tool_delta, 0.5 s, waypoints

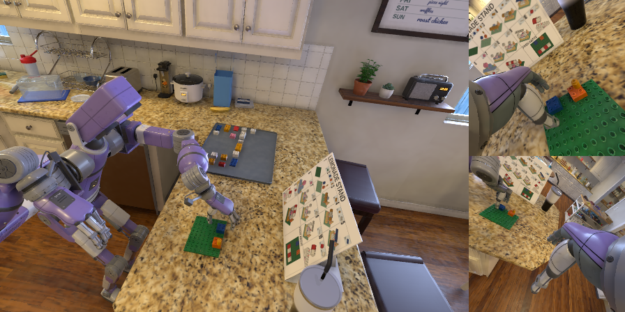R -336 537 383, 0 100 0, 96 0 -28, 96, tips 15 -12 123, 21 106 124, 4 106 125, -13 107 122. L 8 736 583, 0 100 0, -99 0 16, 70, tips 15 -4 125, 24 -89 126, 7 -89 125, -10 -40 66. Base. Camera 782, 5 58 81, 100 -8 0

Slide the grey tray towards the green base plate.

R500500500 L440505471499500499500t500500500i500499500m500499500r500500500 B500500500
